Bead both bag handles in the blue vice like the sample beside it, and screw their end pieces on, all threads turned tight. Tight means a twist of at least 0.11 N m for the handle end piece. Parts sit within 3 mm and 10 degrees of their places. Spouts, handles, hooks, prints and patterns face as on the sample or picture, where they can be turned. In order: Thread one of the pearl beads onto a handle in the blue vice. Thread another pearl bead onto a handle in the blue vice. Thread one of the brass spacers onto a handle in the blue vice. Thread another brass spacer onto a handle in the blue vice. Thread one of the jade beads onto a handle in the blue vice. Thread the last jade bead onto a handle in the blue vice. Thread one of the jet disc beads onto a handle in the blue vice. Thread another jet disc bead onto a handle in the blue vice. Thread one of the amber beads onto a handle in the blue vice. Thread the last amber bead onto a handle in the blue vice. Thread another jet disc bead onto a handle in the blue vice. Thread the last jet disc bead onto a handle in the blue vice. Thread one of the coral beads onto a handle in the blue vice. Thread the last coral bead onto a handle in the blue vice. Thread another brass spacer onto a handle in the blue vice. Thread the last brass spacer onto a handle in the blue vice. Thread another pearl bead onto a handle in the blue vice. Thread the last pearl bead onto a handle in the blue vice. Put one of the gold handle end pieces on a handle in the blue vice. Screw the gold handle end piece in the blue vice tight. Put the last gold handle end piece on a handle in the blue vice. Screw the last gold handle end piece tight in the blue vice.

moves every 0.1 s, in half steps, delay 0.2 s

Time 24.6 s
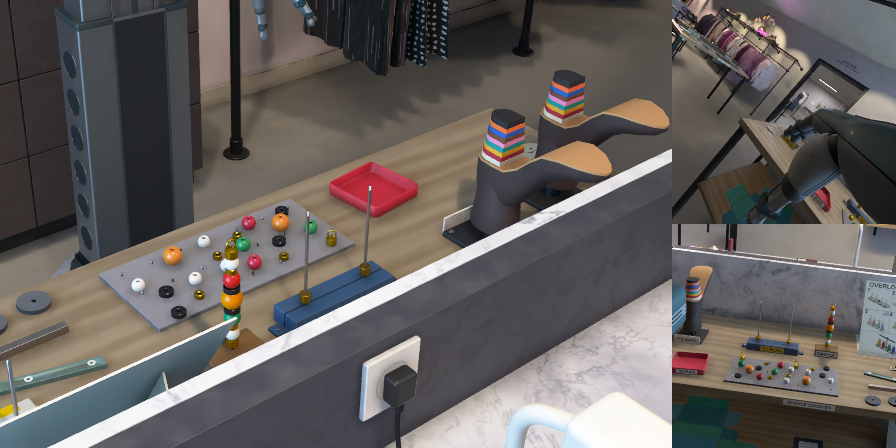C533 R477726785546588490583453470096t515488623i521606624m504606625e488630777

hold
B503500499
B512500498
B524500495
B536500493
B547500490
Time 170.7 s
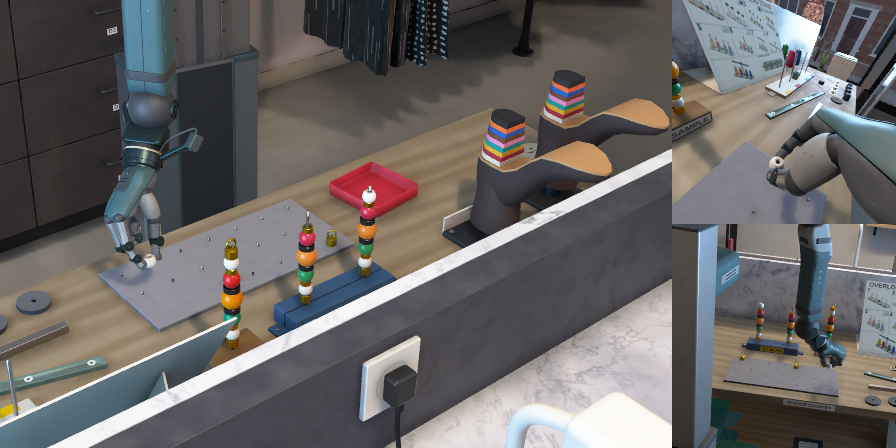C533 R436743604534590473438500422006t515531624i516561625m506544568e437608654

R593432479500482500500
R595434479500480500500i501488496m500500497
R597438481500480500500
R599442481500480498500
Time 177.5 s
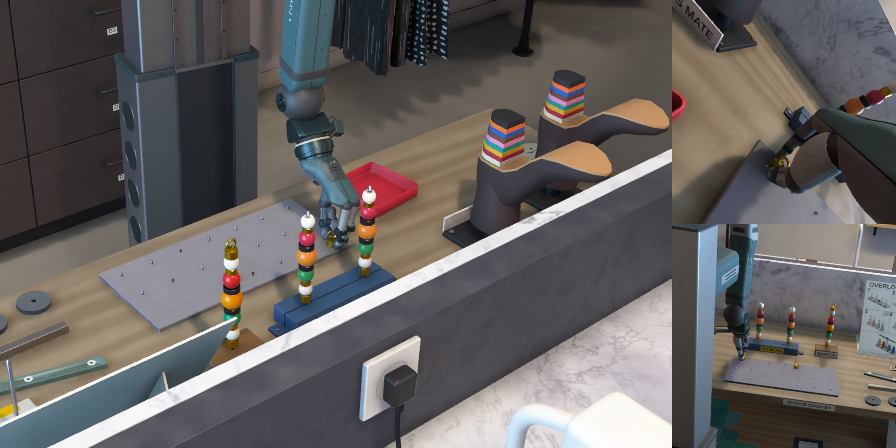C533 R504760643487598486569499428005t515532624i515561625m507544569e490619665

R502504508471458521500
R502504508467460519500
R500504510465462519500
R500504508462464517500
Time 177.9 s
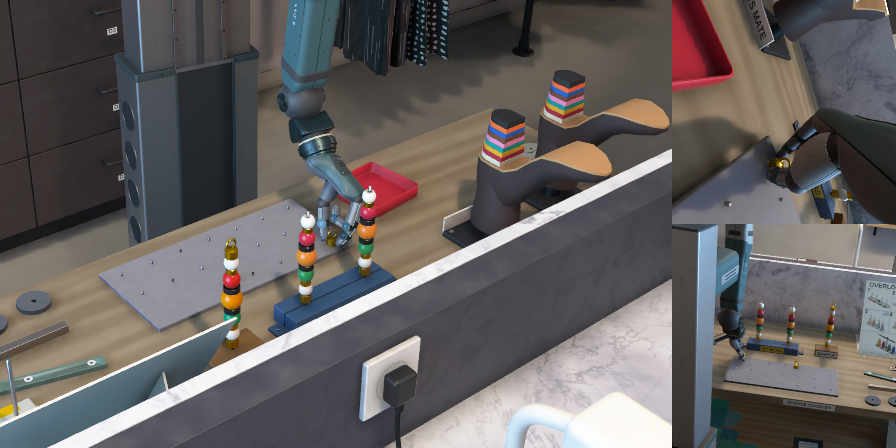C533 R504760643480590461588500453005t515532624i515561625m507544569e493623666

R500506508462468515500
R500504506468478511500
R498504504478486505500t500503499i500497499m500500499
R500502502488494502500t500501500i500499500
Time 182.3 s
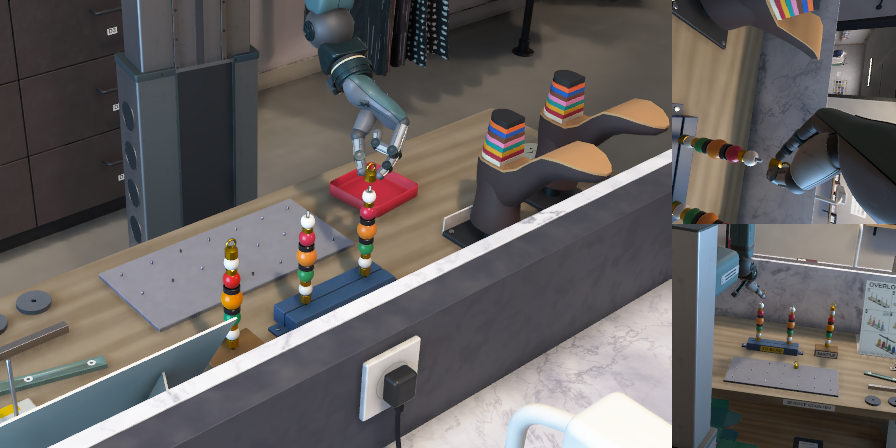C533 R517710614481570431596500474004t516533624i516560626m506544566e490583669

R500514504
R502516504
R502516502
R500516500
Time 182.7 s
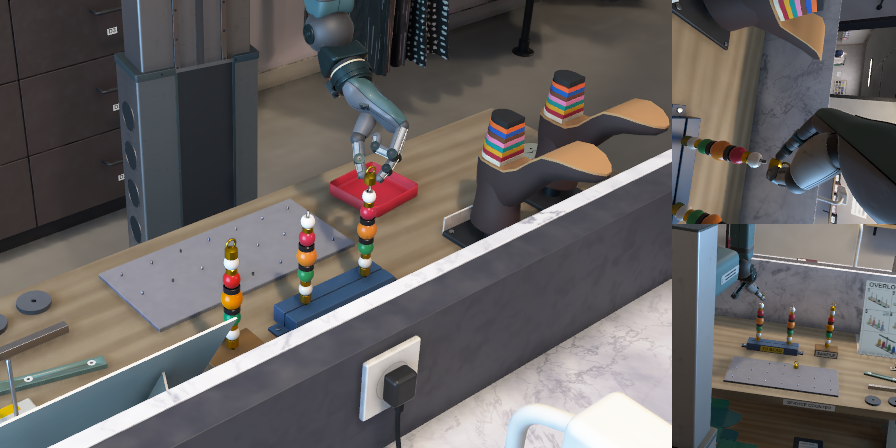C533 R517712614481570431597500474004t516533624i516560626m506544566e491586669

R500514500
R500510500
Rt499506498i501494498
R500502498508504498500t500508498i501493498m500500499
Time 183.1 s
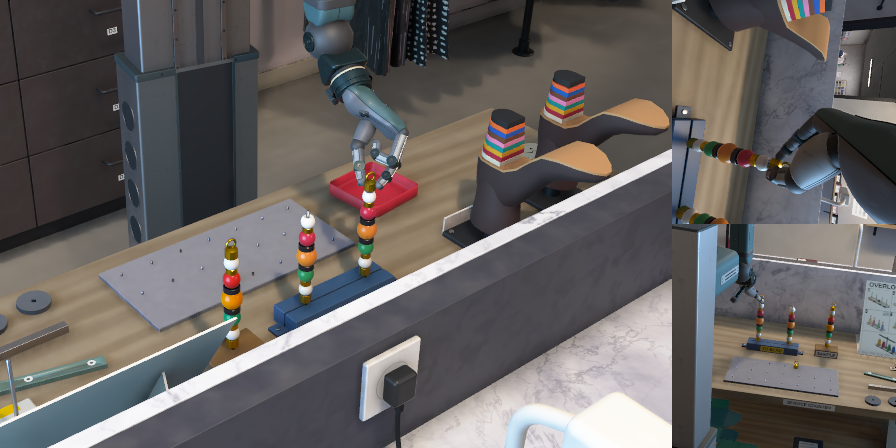C533 R517715615481570431597500474004t516533624i516559625m506544566e491588668

R500500496518510494500t500509498i501492498m500500498
R500500494520514493500t501510497i502491497
R502500494520514493500t501511497i502490497
hold
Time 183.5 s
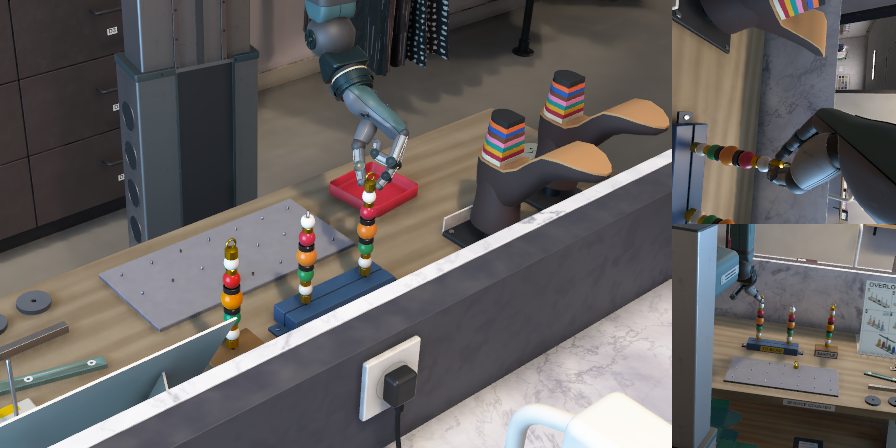C533 R517715615480576439595500468003t515533624i516559625m507545564e490586668

Rm500501499
R500502498502500500500
hold
hold
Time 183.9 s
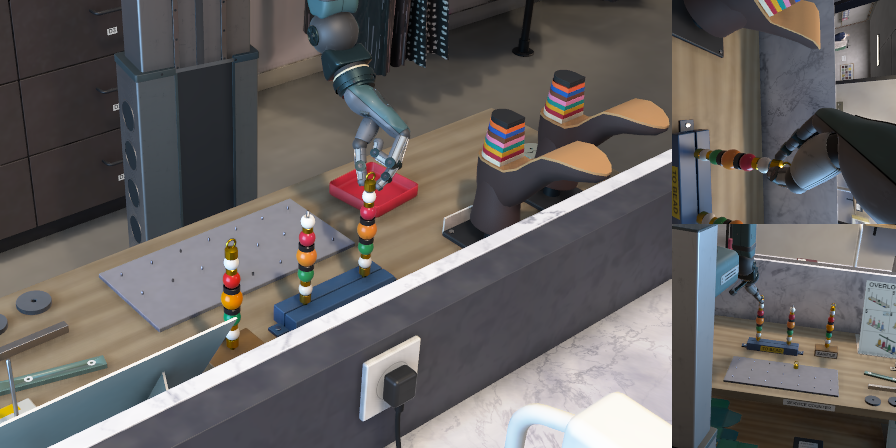C533 R518715614479580444594500465004t515533624i516558625m507545563e490585669

Rt501509498i500493498
Rt500503499i500498499
Rt500499500i500501500
Rt500497500i500503500
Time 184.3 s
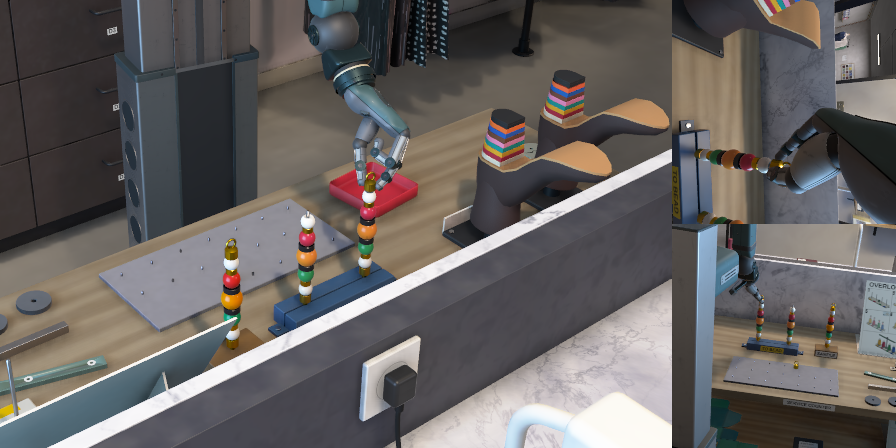C533 R518715614479580444594500465005t515532624i516558625m507545563e490584669

Rt500495500i500505500
R500500498t500486500i500516500m500498504
Rt500489500i499514500m500499504
Rt500494500i499508500m500500506
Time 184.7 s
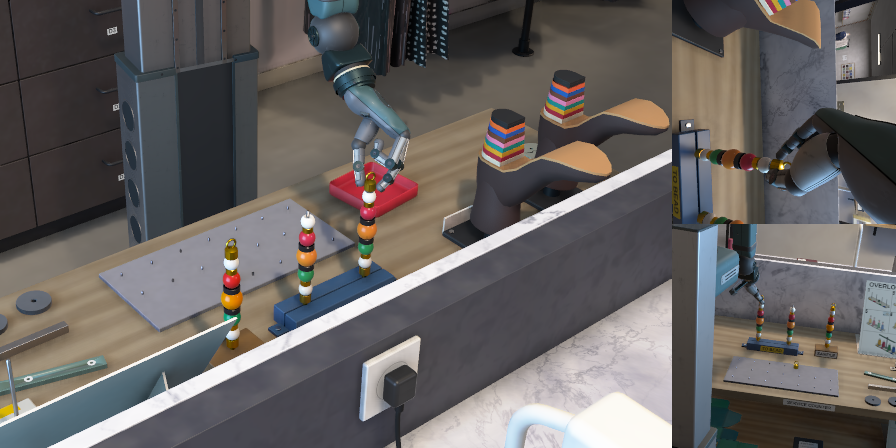C533 R518715614479580444594500465015t515526624i516566625m507545564e490585669

Rm500500506
Rm500500506
Rm500499504
hold
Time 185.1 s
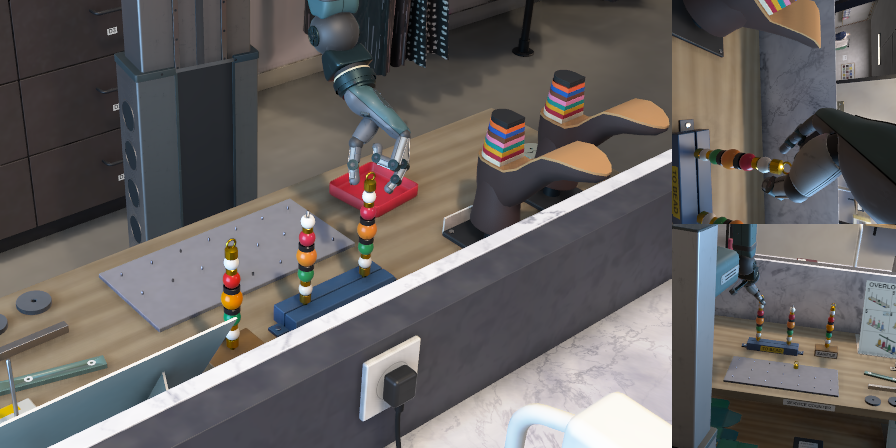C533 R518715614479580444594500465025t515519624i515574625m507544572e490585669

Rm500500501
R500500502498494506500
R500502502498488514500
R500502502499478526500
R502502502505468538500
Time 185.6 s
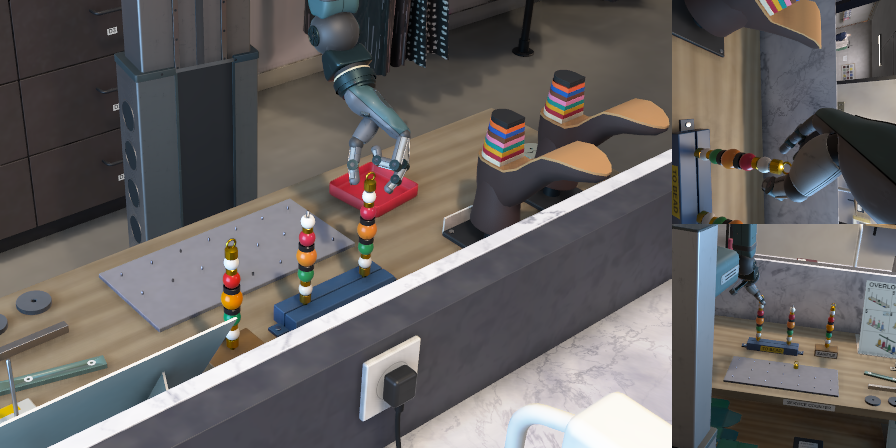C533 R518715614478579443594503467025t515519624i515574625m507544574e490584669

R504500500517456552500
R504496498528448563500
R504494498538442563500
R502492498546438561500
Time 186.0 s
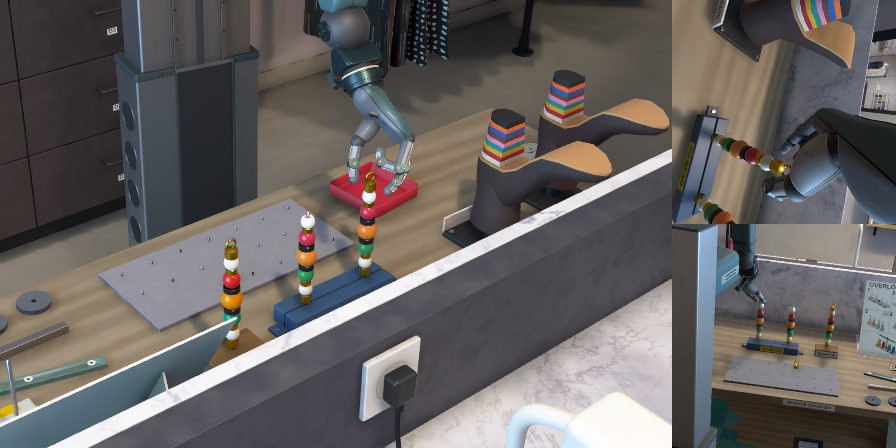C533 R518715614469575441594535494025t515519624i515574625m507544574e491581671

R500492498549432555500
R500492498545426545500
R496496502529416529500
R490498504514408514500t500501500
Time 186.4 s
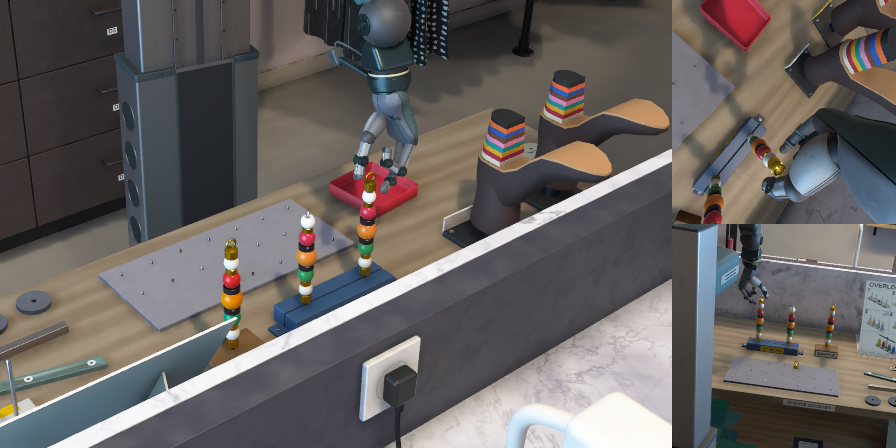C533 R518714614463577448561562550025t515519624i515574625m507544574e493586670

R486500504504404504500t501505499i501495499
R486500502502408500500t500503500i500497500
R490500500500420500500t500505499i500495499
R492500498500436500500t500503500i500498500
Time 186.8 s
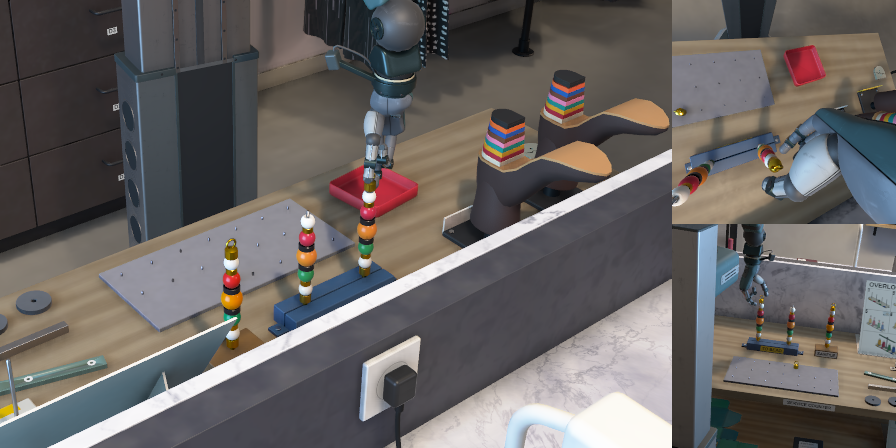C533 R517713614494580440508560579021t515522624i516572625m507544574e491585669

R494500500500456500500t500510500i500490500
R496500500500474500500t500509501i500491501
R498500500500488500500t500501500i500499500
Rt501506498i501494498m500500498
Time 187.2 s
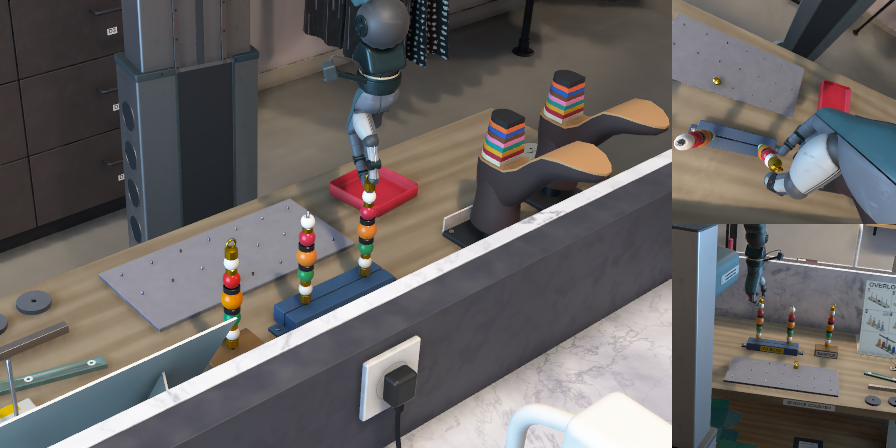C533 R516713614519580443475560576010t515529624i515565625m507544574e490583669

Rt501510497i502491497m500500497
Rt500507499i500494499m500500497
Rt500506499i500496499m500500497
Rm500500497
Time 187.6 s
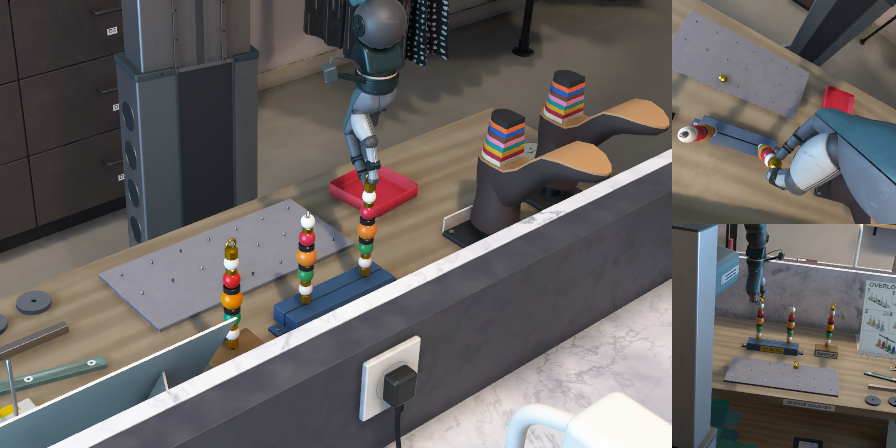C533 R516713614520580443473560575005t515532624i516561624m507544572e490583669

R500500500500502500500t501507498i501495499m500500497
R502500502500514500500t501508498i501494499m500500497
R504500502500532500500i501494498m500500497
R508500502500556500500t501509498i501494498m500500497
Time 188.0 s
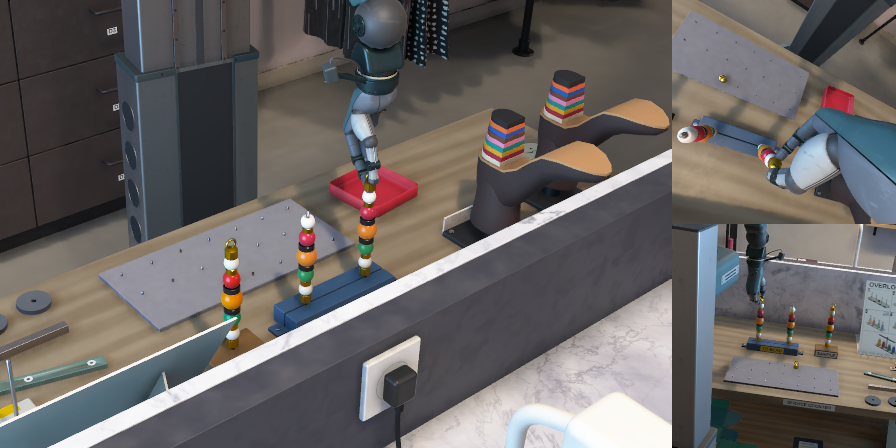C533 R516713614519580443474560576005t515532624i516561625m507544568e490584669

R512500500498578500500t502511497i501493498m500500497
R514500498498596500500t502511497i501492498
R516500496500604500500m500501498
R516500492500608500500t502512496i501491497
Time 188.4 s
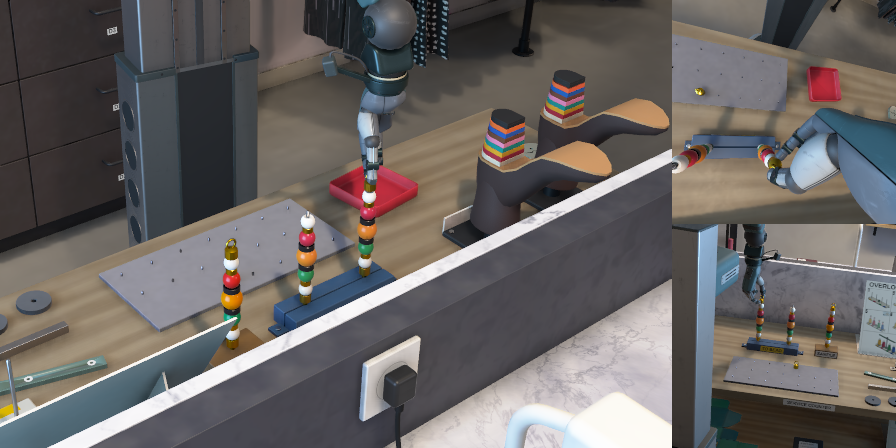C533 R517713614492580441511560579005t515532624i516560625m507544564e492586669

R514500490498612500500
R510500488498614500500t502514496i501490497
R508500484498614500500t503516495i502490496
R506500482498616500500
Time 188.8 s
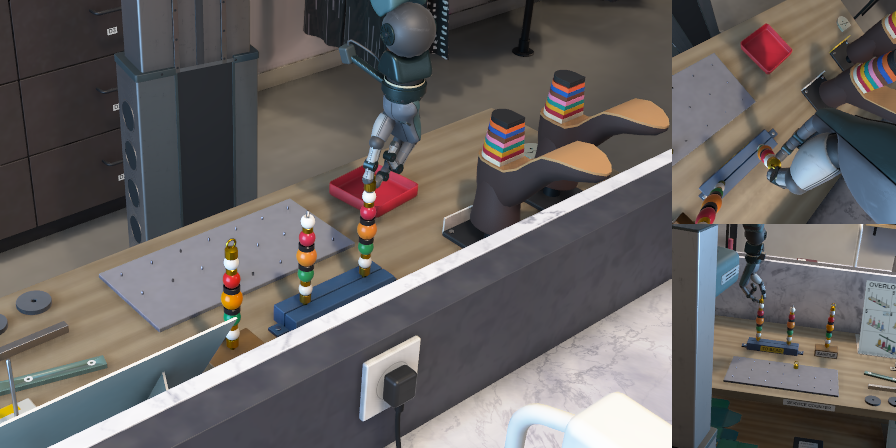C533 R518713613451580465565560547005t515532624i516559624m507545563e493593668

R502500482498618500500
R498498482500618500500i501491497
R496500484500618500500
R492500486498620500500
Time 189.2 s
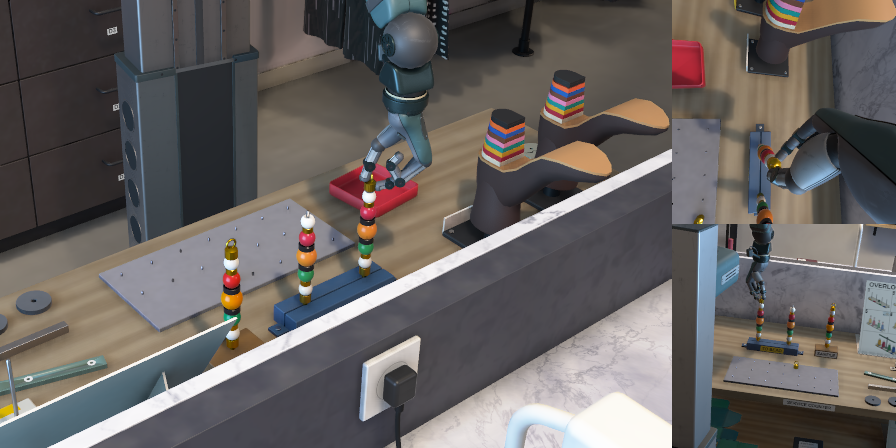C533 R518714612441580514578560482005t515532624i517558624m507545563e491599665

R488498486498620500500
R486498490500620500500
R486500492500620500500
R484500496500618500500
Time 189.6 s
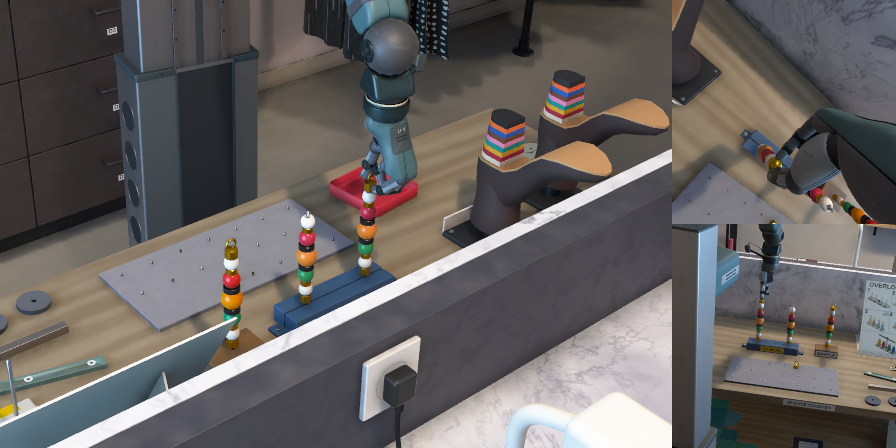C533 R517714611473580554535560429005t514532624i516558624m507545563e486598663

R484498500500616500500
R484500504500614500500
R486500506500614500500
R488500510500612500500t506516495
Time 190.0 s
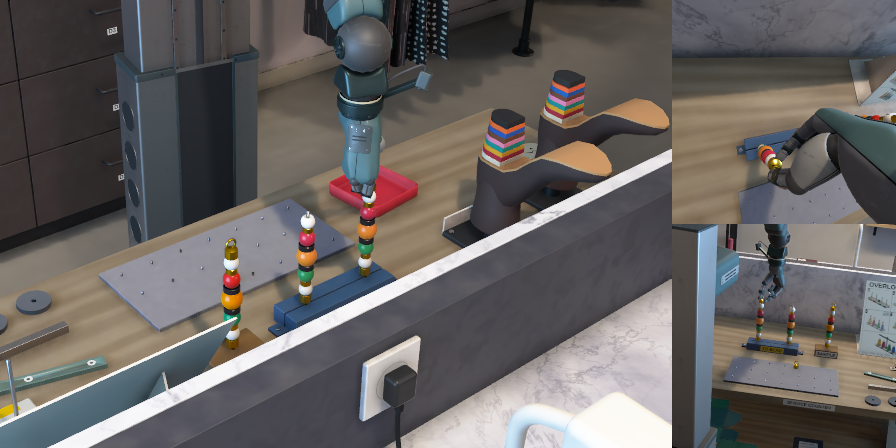C533 R516714611524580555469560426005t513532624i516558624m507545563e483592663

R490500512502610500500
R494500512502608500500
R496500514502608500500
R500498514500606500500
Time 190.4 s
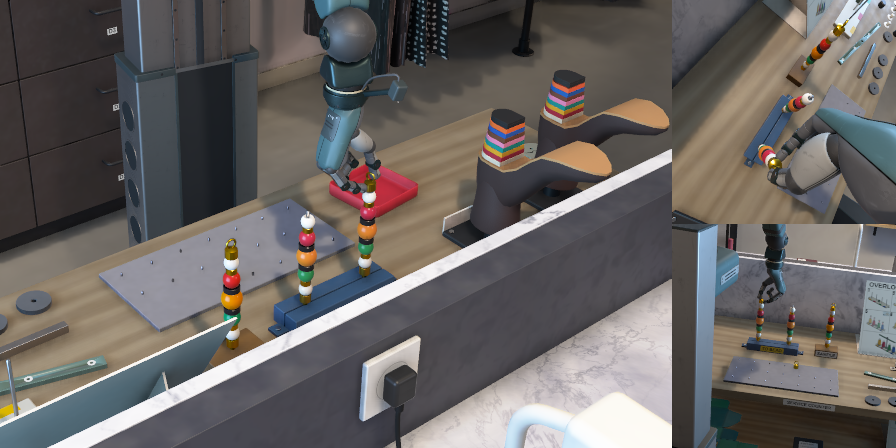C533 R515714612557580520425560473005t514532624i516559624m507545563e482586664

R502500514500604500500
R504500512500598500500
R506500510500588500500
R504500508500566500500
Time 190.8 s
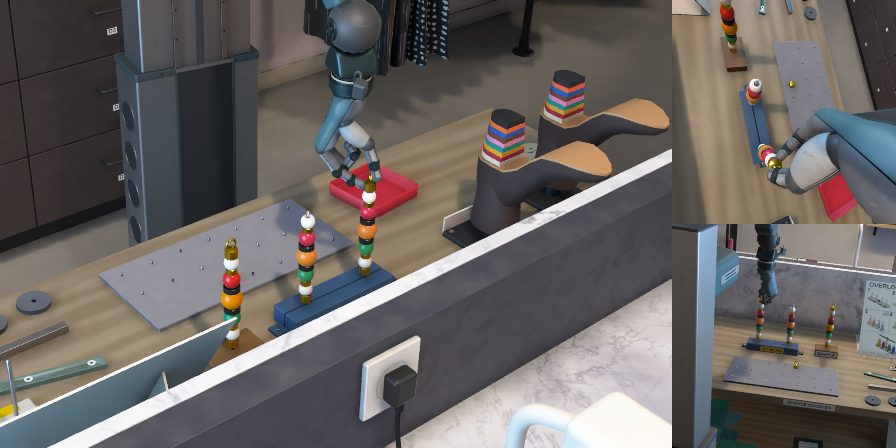C533 R515714614555580475427560533005t514532624i516559624m507545563e486583667

R504500504500544500500t504512497i501493498
R502500500500522500500t501504499i500498499
R502500496500508500500t500499500i500501500
Rt500497500i500503500
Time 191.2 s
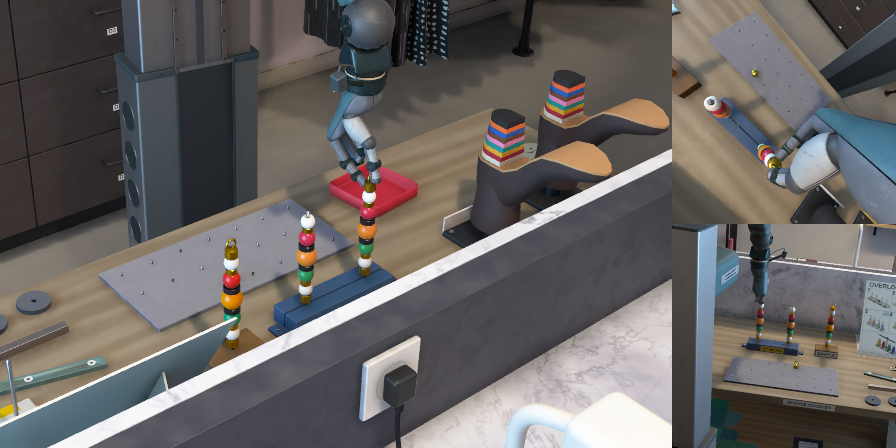C533 R516714614539580455448560561005t515532624i516559624m507545563e488583668

Rt500495500i500504500
Rt501491500i500509500m500499505
Rt500493500i499510501m500499506
Rm499500506
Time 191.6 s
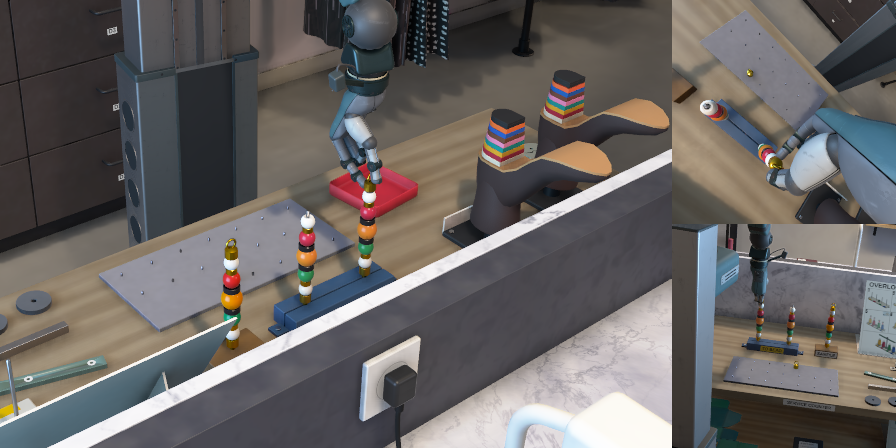C533 R516714614538580454449560561011t515528624i516564624m507545563e488583668

R498500500500492500500t500499500i500502500m499500506
R498500498500478500500i500499500m500499505
R496500496500456500500m500500502
R494498492500432500500m500500502
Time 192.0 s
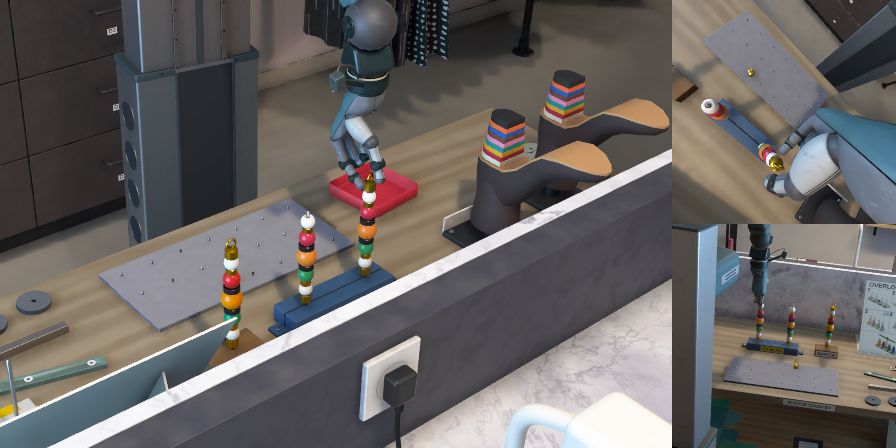C533 R516714614540580455447560560021t515523624i515572625m506544570e488583668

R494498490500414500500
R494500488500404500500
R498502488500398500500
R500500488500394500500
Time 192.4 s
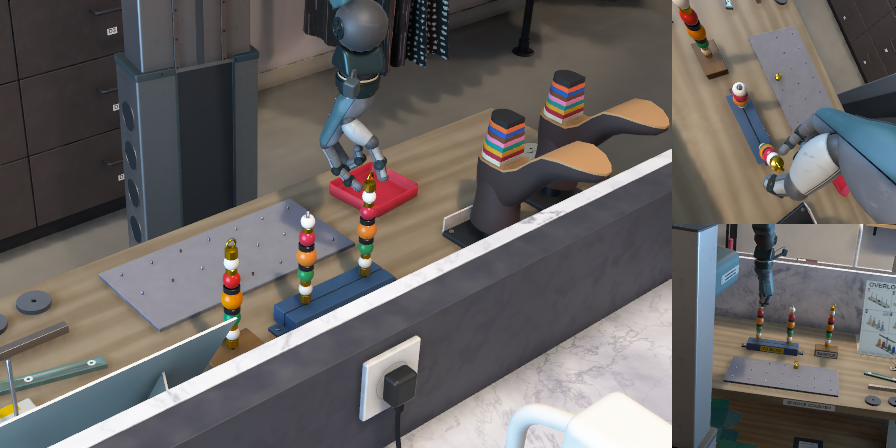C533 R516713613557580483424560524020t515523624i515571625m506543574e484584666

R502500488500392500500
R504500488498392498500
R508500490500392500500
R510500490500390500500
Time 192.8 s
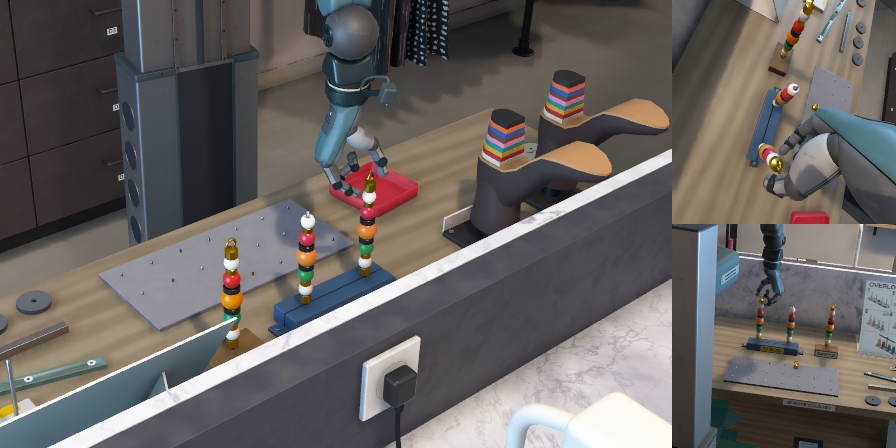C533 R516713612553580528429560463020t515523624i515571625m506543574e482588664

R512500492500386500500
R512500496500386500500
R514500498500384500500
R514500500500384500500
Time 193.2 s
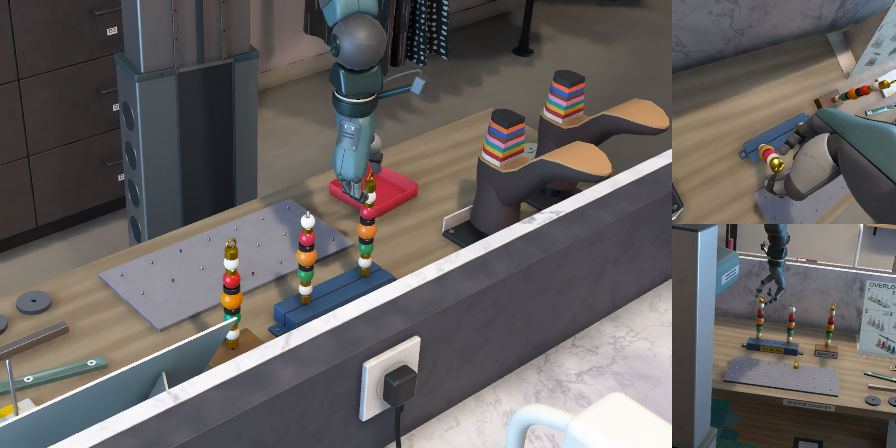C533 R516714611516580559479561423020t515523624i515571625m506543574e484595662

R514500504500382500500
R512500508500382500500
R512500510500382500500
R508500512500382500500
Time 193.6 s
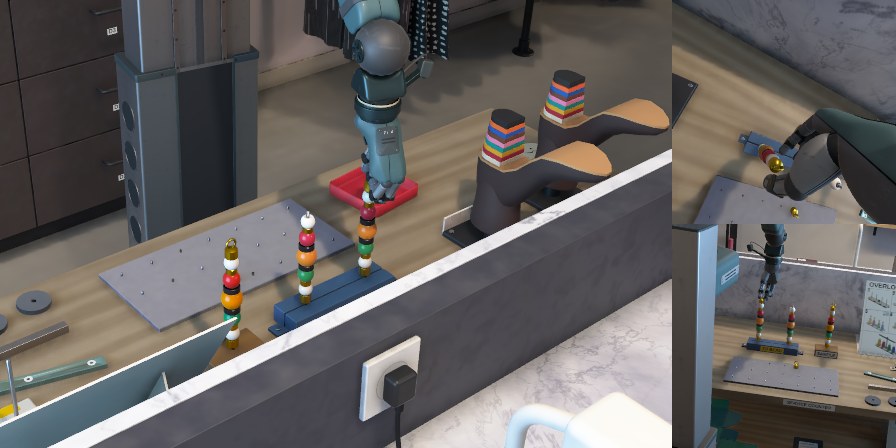C533 R517714611472579554537561430020t515523624i515571625m506543574e487599663

R506500512500380500500
R502498514500382500500
R500498514500384500500
R496500514500384500500
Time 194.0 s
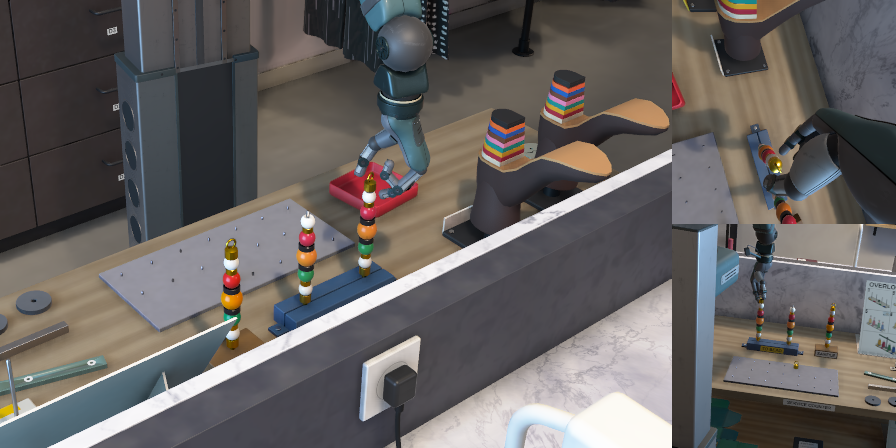C533 R518714612441580513578560484020t515523624i515571625m506543574e491598666

R494500512500384500500
R492500512500386500500
R490500510500390500500
R488498506500392500500
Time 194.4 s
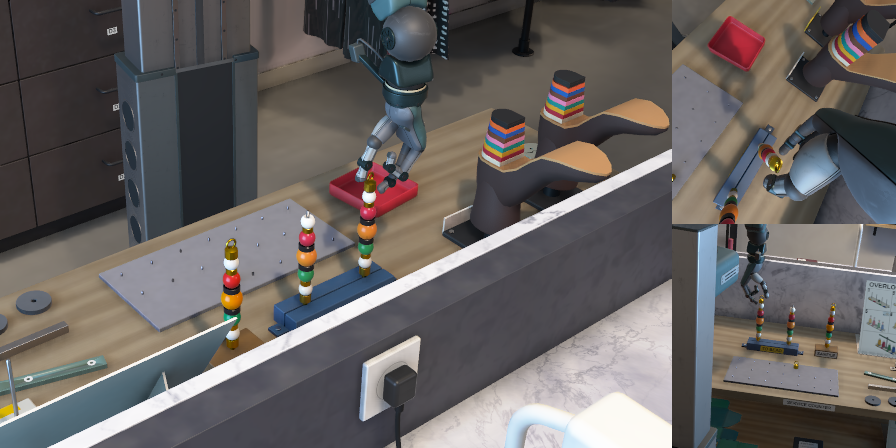C533 R518714613456580459558560555020t515523624i515571625m506543574e493590669

R486500504500394500500
R486500502502402500500
R490500502502420500500t500511500i500489500
R492500504500442500500t501503500i501496500
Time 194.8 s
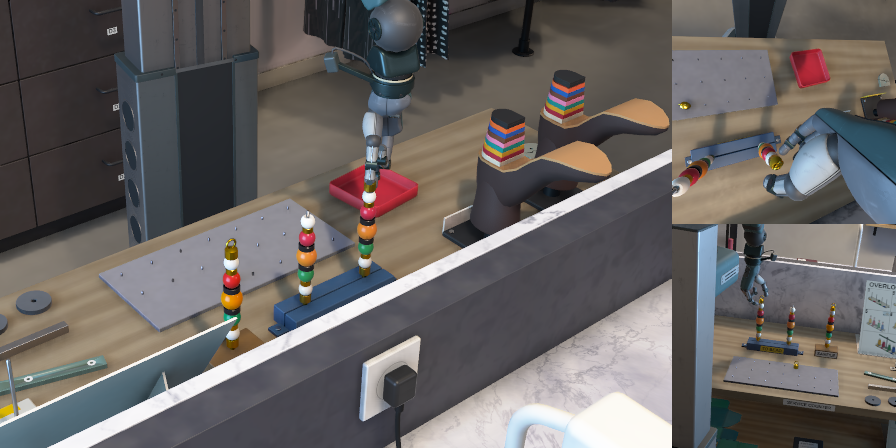C533 R517714614499580440502560580020t515523624i515571625m506543574e491585669

R494500504500466500500t500502500i500496500
R498500502500486500500t500503500i500495500
R500500500t500504500i500495500
Rt500501500i500495500
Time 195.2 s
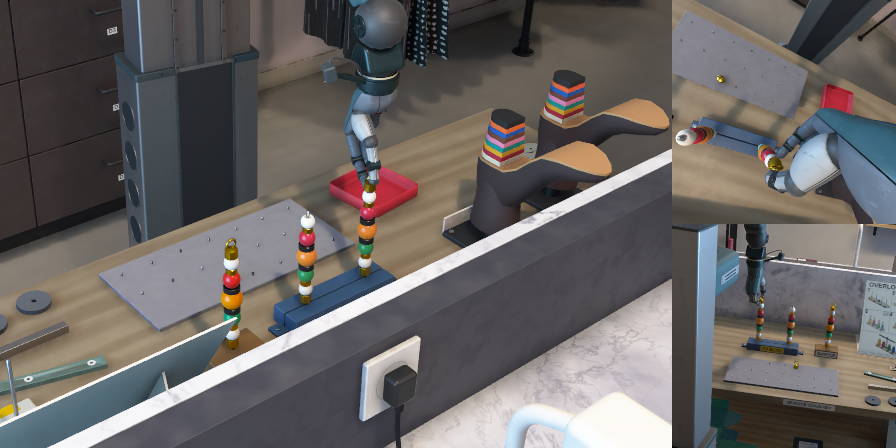C533 R516714614520580443473560575012t515527624i515565626m506544574e490583669

Rt501504499i501495498m500500499
R500500500500508500500t501509497i502491496m500500497
R504500500500522500500t501514496i502488495
R506500502500546500500m500500497
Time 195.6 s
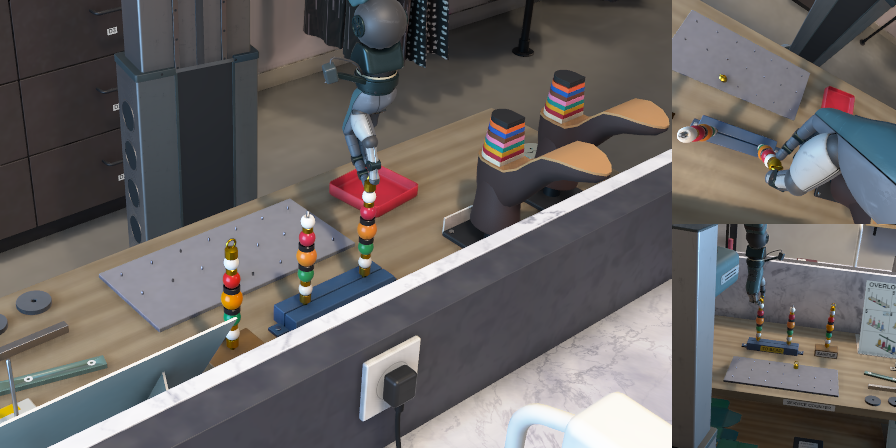C533 R516714614520580443473560575008t515529624i516561625m506544573e490584669

R510498500500570500500t502513496i501488496m500500497
R512498500500588500500m500500497
R514500498498600500500t503512496i502488496m500500497
R514500494498606500500m500500497
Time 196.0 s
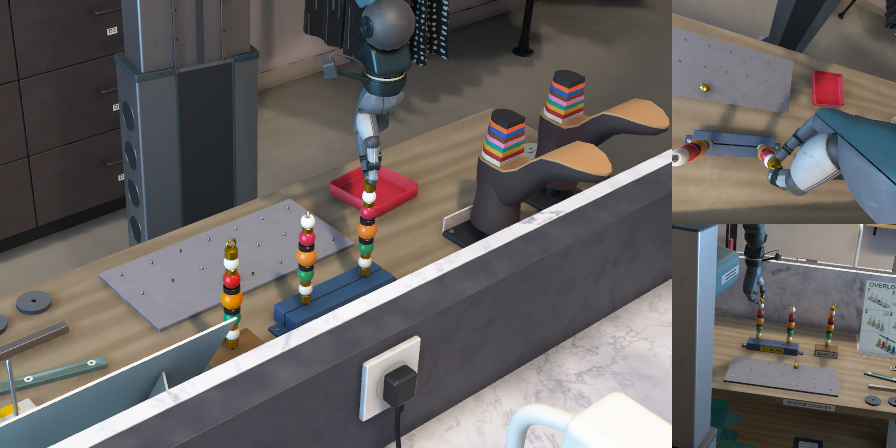C533 R517714614502580440497560580005t514532623i516559624m506544570e491585669

R514498490498610500500
R512498488498612500500m500500497
R508500486498614500500
R506498486500616500500
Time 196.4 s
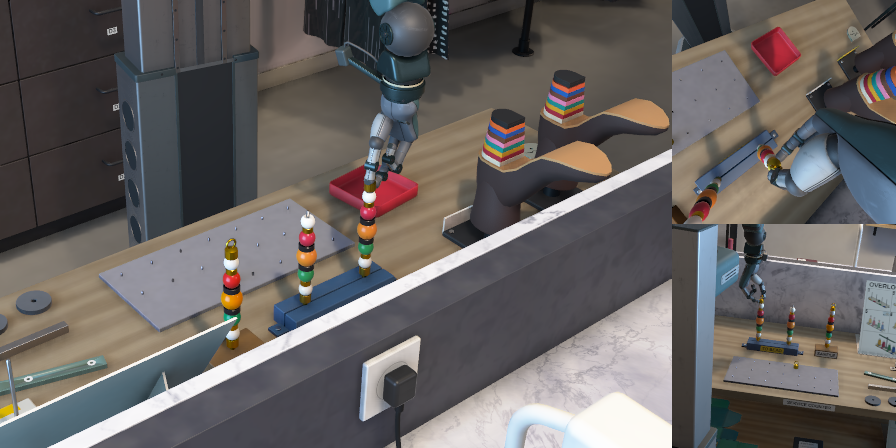C533 R518714613455580460559560554004t514532623i516559624m506544566e493593668

R502498484500618500500t504513497m500501498
R498498484498618500500
R496498484498618500500
R492498486498618500500
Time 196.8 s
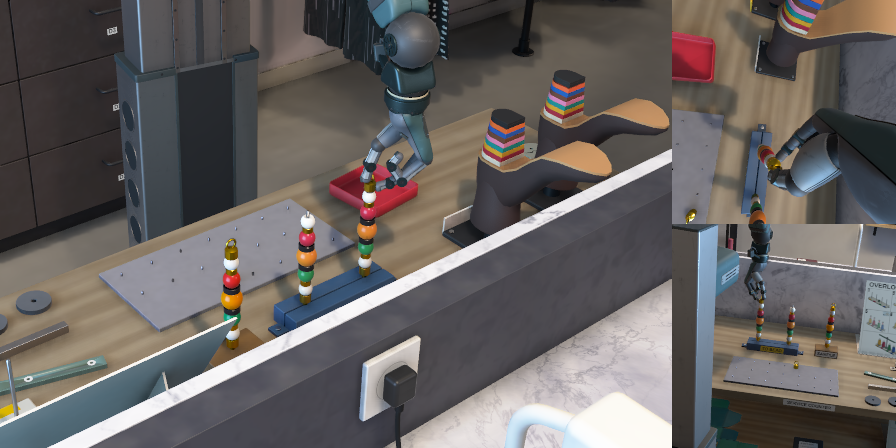C533 R518714612440580508579561490005t514532624i516558624m507545563e491599665

R490500486498620500500
R488500490500620500500t504514496i501491497
R486498494500620500500
R486498496500618500500
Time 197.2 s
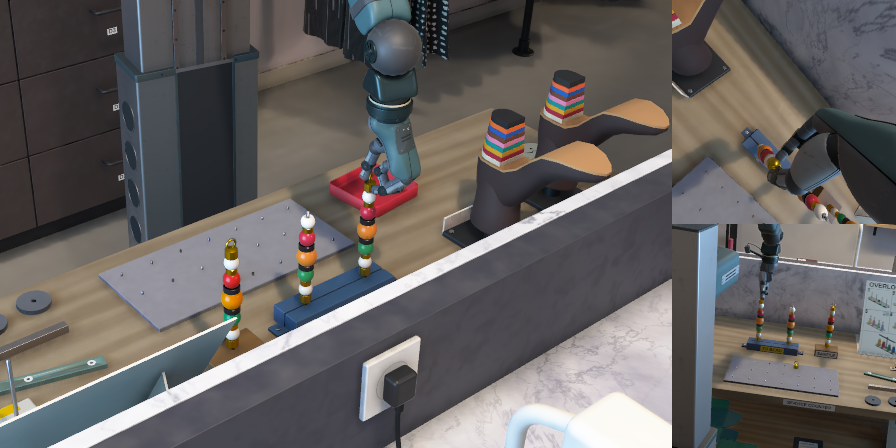C533 R517714611468580551543560433005t514531624i516557624m507545563e486599663

R484500500500618500500t506514495
R486498502500616500500
R488498506500614500500
R490500508500612500500
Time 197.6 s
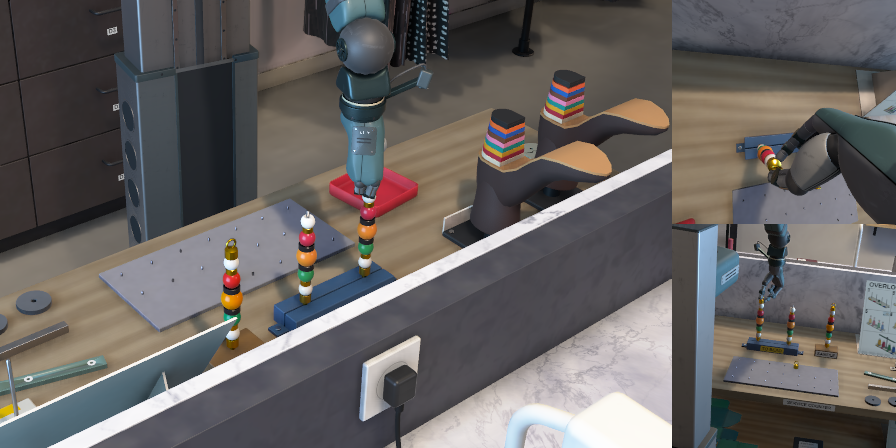C533 R516714611518580557476560424005t513532624i516558624m507545563e483593662

R492500510500612500500
R494498512502610500500
R496498512502608500500
R500500512500606500500
